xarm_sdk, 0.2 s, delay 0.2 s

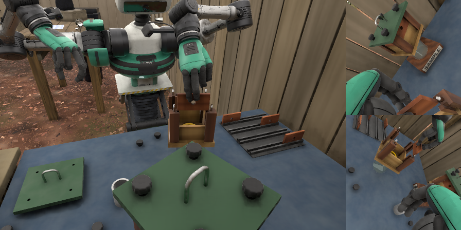R 405 -281 294, 13 -7 -99, 54 84 1, 44, tips 15 17 125, 23 76 126, 7 76 125, -10 40 66, -22 39 60. L 589 33 271, 4 18 -98, -97 25 0, 3, tips 15 -36 124, 24 -54 126, 7 -55 125, -11 -43 56, -22 -42 51. Base. Camera 1057 -170 513, -82 26 -51, 30 95 0
right.set_servo_cartesian([405.2, -281.5, 293.9, 179.5, 8.3, 147.3])
right.set_gripper_position(391)
right.move_thumb(14.9, 17.0, 124.7)
right.move_index(23.5, 76.2, 125.7)
right.move_middle(6.6, 76.3, 125.3)
right.move_ring(-9.7, 40.3, 66.2)
right.move_little(-21.6, 39.3, 59.5)
left.set_servo_cartesian([589.1, 32.9, 271.3, 179.8, 10.8, -104.6])
left.set_gripper_position(30)
left.move_thumb(15.4, -36.3, 124.5)
left.move_index(24.0, -54.4, 125.6)
left.move_middle(6.7, -55.1, 125.2)
left.move_ring(-10.5, -43.3, 55.6)
left.move_little(-22.2, -42.1, 51.0)
base.move(0.0, 0.0, 0.0)

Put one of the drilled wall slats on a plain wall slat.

right.set_servo_cartesian([405.1, -281.5, 293.9, 179.5, 8.3, 147.3])
right.set_gripper_position(388)
right.move_index(23.5, 76.3, 125.7)
right.move_ring(-9.8, 40.3, 65.9)
right.move_little(-21.5, 39.0, 59.1)
left.set_servo_cartesian([588.6, 33.1, 267.8, 179.6, 11.3, -104.6])
left.set_gripper_position(0)
left.move_thumb(17.1, -48.3, 120.5)
left.move_index(21.9, -47.5, 123.4)
left.move_middle(6.1, -49.9, 122.6)
left.move_ring(-10.3, -42.8, 55.6)
left.move_little(-21.6, -41.7, 51.5)
base.move(-0.1, 0.0, 0.0)
